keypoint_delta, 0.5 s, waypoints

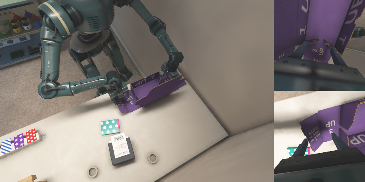R -58 845 399, 17 98 -10, 87 -10 48, 80. L 224 829 537, -8 99 -7, -48 2 88, 78. Base. Camera 915, 4 88 48, 100 -4 0

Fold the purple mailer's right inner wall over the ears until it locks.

R503487500536504520508489506 L500514499496499509500503502 B500500500
